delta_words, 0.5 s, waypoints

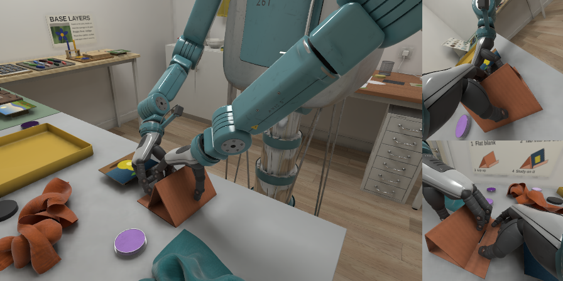R -110 404 519, 51 76 -40, -62 0 -79, 38, tips 16 11 124, 15 84 125, 6 44 74. L -61 384 484, -8 100 4, 88 9 -47, 63, tips 15 -4 124, 21 -80 125, 4 -82 125. Base. Camera 420, 1 47 88, 100 -2 0

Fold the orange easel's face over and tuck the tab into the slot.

R up 11 tipaway 0 close 1t494502500i500503500m500500499 L up 28 near 1 tipaway 3 cw 4 tipleft 5 close 18t500485501i500504501m500506500 B500500500
